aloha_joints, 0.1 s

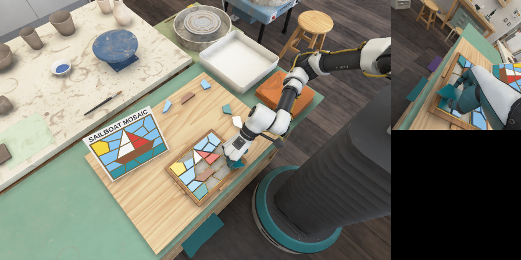R joints -21 44 121 24 -57 26, 370 -368 67, 2 -1 -100, 100 -1 2, 18, tips 15 23 124, 15 68 125, 7 45 63, -10 42 57, -22 41 51. Torso joints 460. Base. Camera 701 -212 924, -32 -37 -87, -74 68 -1
[-0.372, 0.760, 2.106, 0.416, -0.995, 0.448, 0.19, 0.015, 0.023, 0.124, 0.015, 0.068, 0.125, 0.007, 0.045, 0.063, -0.010, 0.042, 0.057, -0.022, 0.041, 0.051, 0.460, 0.000, 0.000, 0.000]

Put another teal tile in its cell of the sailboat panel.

[-0.267, 0.848, 2.011, 0.801, -0.942, 0.009, 0.03, 0.016, 0.038, 0.121, 0.017, 0.053, 0.121, 0.007, 0.045, 0.063, -0.011, 0.042, 0.056, -0.022, 0.042, 0.050, 0.460, 0.000, 0.000, 0.000]
